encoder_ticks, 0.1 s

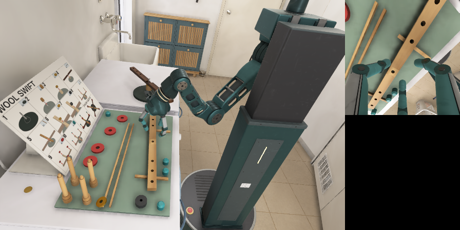R joints -114 36 106 -14 -103 -167, -93 454 72, 0 0 -100, 5 -100 0, 61, tips 0 -39 153, 34 20 153, -34 19 153. Torso joints 589. Base. Camera -745 466 621, 81 -9 -58, -3 -99 12
752,2460,3250,1889,871,150,61,0,-39,153,34,20,153,-34,19,153,589,0,0,2048

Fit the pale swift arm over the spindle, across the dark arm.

754,2422,3234,1893,924,163,57,0,-36,153,31,18,153,-31,17,153,589,0,0,2048
